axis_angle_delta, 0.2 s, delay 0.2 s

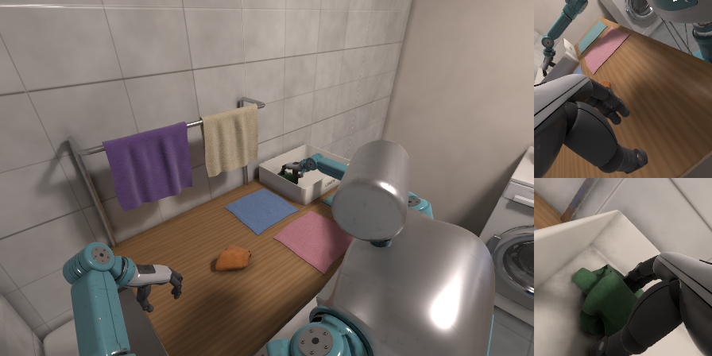R 738 -517 34, 27 -4 -96, 95 -14 27, 83, tips 16 -2 124, 21 95 125, 4 97 125. L 517 318 143, 0 1 -100, 18 98 1, 50, tips 15 -14 124, 21 -79 126, 4 -79 125. Base. Camera 30 456 762, 57 -64 -51, -75 -66 -1

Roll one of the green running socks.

right position: 0.3 0.0 -0.1; gripper: 6.2; thumb: -0.1 1.2 0.0; index: 0.0 -1.2 0.0; middle: 0.0 -0.8 0.0
left position: 0.0 0.0 0.0; gripper: 5.0; thumb: 0.0 0.0 0.0; index: 0.0 -0.1 -0.1; middle: 0.0 0.0 0.0
